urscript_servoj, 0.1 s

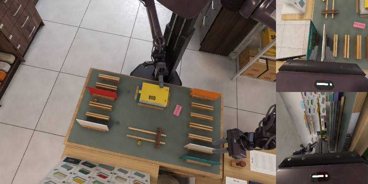R joints -17 3 -54 73 13 32 -96, 310 169 58, 75 67 0, 1 0 -100, 0. L joints 79 90 -109 77 -39 31 22, 427 549 147, 38 -36 -85, -86 -49 -17, 26. Torso joints 905. Base. Camera 770 323 988, -34 -22 -91, -65 76 6
servoj([-0.3016, 0.0547, -0.9358, 1.2667, 0.2204, 0.5655, -1.6686]) # right
rq_move(254) # right
servoj([1.3752, 1.5723, -1.9072, 1.3453, -0.6889, 0.5486, 0.3921]) # left
rq_move(196) # left
set_torso([0.905])
set_base([0.000, 0.000, 0.0000])

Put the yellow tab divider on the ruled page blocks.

servoj([-0.3086, 0.0594, -0.9336, 1.2877, 0.2195, 0.5208, -1.6664]) # right
rq_move(255) # right
servoj([1.3617, 1.5311, -1.9143, 1.3002, -0.7011, 0.5727, 0.4020]) # left
set_base([0.000, 0.000, -0.0003])
